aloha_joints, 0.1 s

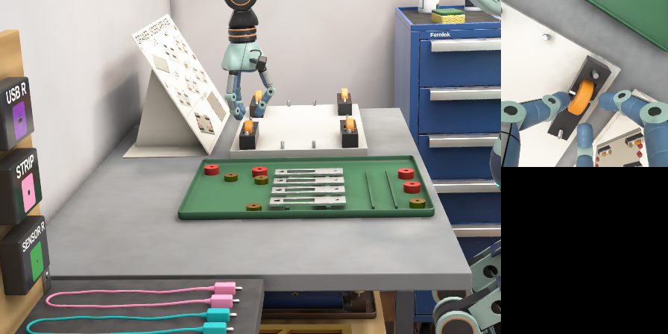R joints -13 36 72 -3 62 8, 565 128 853, -1 0 -100, 100 9 -1, 34, tips 0 -25 147, 21 13 147, -21 13 146. Torso joints 159. Base. Camera 208 1843 1238, 19 -94 -28, -98 -19 -4
[-0.219, 0.620, 1.258, -0.046, 1.084, 0.146, 0.24, 0.000, -0.025, 0.147, 0.021, 0.013, 0.147, -0.021, 0.013, 0.146, 0.159, 0.000, 0.000, 0.000]

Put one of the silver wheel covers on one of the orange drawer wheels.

[-0.284, 0.599, 1.289, -0.057, 1.076, 0.369, 0.40, 0.000, -0.037, 0.147, 0.032, 0.019, 0.147, -0.032, 0.018, 0.146, 0.159, 0.000, 0.000, 0.000]
